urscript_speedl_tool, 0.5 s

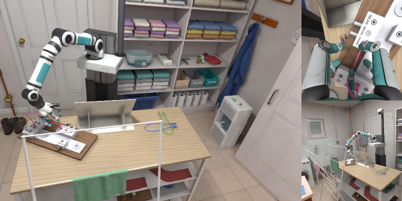R -548 969 1048, 32 92 24, -68 40 -62, 74, tips 0 -43 147, 40 -13 147, 25 34 147, -29 39 145, -40 -13 147. Base. Camera 1096, 7 57 82, 99 -12 0

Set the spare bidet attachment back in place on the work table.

speedl(in_tool([0.004, 0.006, -0.043, -0.24, -0.07, -0.26]), a=5)
rq_move(50)
set_thumb([0.000, -0.034, 0.000])
set_index([0.032, -0.011, 0.000])
set_middle([0.020, 0.029, 0.000])
set_ring([-0.023, 0.035, -0.009])
set_little([-0.033, -0.010, 0.000])
set_base([0.000, 0.000, 0.000])
